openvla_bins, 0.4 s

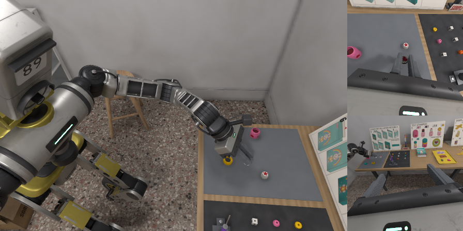R -300 268 328, 97 17 17, 2 65 -76, 110. L 237 135 695, 68 67 30, -42 69 -58, 16. Base. Camera 691, -6 -67 -74

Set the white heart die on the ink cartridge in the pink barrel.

128 128 128 128 128 128 255 157 86 162 125 100 97 27 128 128 128
